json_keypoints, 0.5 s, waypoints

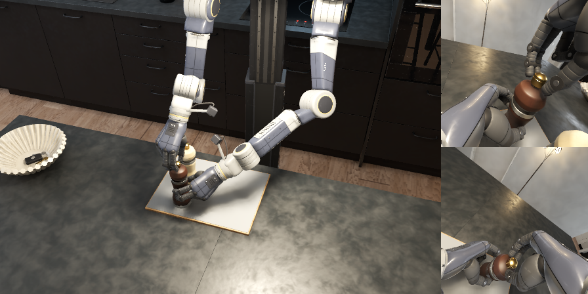R 525 -210 1098, -1 -1 -100, 96 -28 -1, 24, tips 14 27 124, 24 66 125, 6 66 125, -10 42 57, -22 41 52. L 526 -206 994, -21 -80 -56, -97 25 0, 40, tips 15 -20 124, 23 -75 125, 6 -76 125, -10 -43 56, -22 -42 51. Base. Camera 1462 131 2014, -74 -16 -66, -18 98 -3
{"right": {"points": [526.4, -209.4, 1218.2, 504.1, -203.9, 1098.4, 546.4, -216.2, 1098.0], "thumb": [14.4, 27.0, 124.2], "index": [24.0, 65.9, 125.0], "middle": [6.1, 66.3, 125.2], "ring": [-9.6, 41.8, 57.5], "little": [-22.2, 41.1, 52.4]}, "left": {"points": [550.9, -109.6, 1060.8, 496.9, -198.3, 993.6, 554.8, -213.4, 993.7], "thumb": [15.0, -20.3, 124.0], "index": [23.4, -74.8, 125.1], "middle": [5.9, -75.5, 124.7], "ring": [-9.9, -42.9, 56.1], "little": [-22.0, -42.1, 50.7]}, "base": [0.0, 0.0, 0.000]}

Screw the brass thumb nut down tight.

{"right": {"points": [527.2, -210.6, 1218.3, 509.8, -226.2, 1098.5, 542.5, -195.2, 1098.2], "thumb": [14.5, 26.7, 124.3], "index": [24.0, 67.4, 124.9], "middle": [6.1, 66.4, 125.2], "ring": [-9.6, 41.0, 63.9], "little": [-21.7, 40.0, 58.0]}, "left": {"points": [551.0, -109.6, 1059.8, 504.0, -200.2, 992.8, 547.5, -211.5, 992.7], "thumb": [16.5, -53.2, 113.0], "index": [21.7, -58.6, 121.6], "middle": [6.1, -58.9, 119.9], "ring": [-10.1, -42.3, 56.0], "little": [-21.4, -41.2, 51.0]}, "base": [0.0, 0.1, 0.000]}
